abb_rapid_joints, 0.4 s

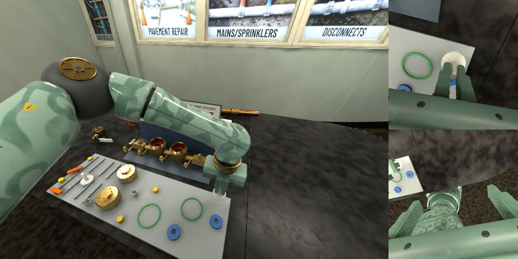R joints 161 61 -95 116 -111 156 -168, 339 -285 408, 0 -1 -100, -25 -97 0, 110. L joints 125 -3 -119 91 133 -73 91, 466 -50 86, 0 1 -100, -22 -98 -1, 10. Torso joints 202. Base. Head 6 36. Camera 216 8 500, 80 8 -59, 10 -100 0
T_ROB_R: MoveAbsJ [160.5,61.2,-94.9,115.9,-111.3,156.4,-168.3], vmax, fine, tool0;
T_ROB_R: g_MoveTo 110.0;
T_ROB_L: MoveAbsJ [125.0,-2.8,-119.1,91.3,132.6,-73.0,90.9], vmax, fine, tool0;
T_ROB_L: g_MoveTo 10.4;
Set_torso [201.6];
Set_base [0.0,0.0,0.0];
Set_head [5.7,36.0];

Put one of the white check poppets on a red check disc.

T_ROB_R: MoveAbsJ [160.5,61.2,-94.8,115.9,-111.3,156.3,-168.2], vmax, fine, tool0;
T_ROB_L: MoveAbsJ [131.3,5.2,-115.5,91.1,141.8,-82.7,85.8], vmax, fine, tool0;
T_ROB_L: g_MoveTo 6.0;
Set_base [0.0,-0.1,0.0];
